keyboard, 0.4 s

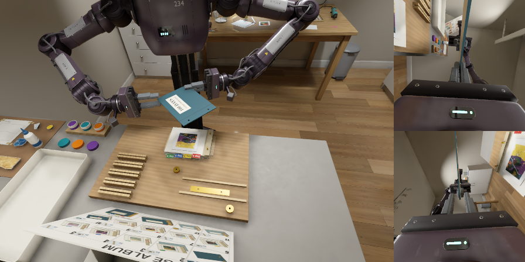R -184 441 573, 100 0 9, 0 100 0, 25. L -71 442 630, -98 0 -18, 0 -100 0, 2. Base. Camera 663, -6 73 68, 100 8 0

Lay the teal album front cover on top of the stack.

R> a32 f14 s5 k13 q8 j10 L> a26 f31 s14 i1 q13 j2 x2
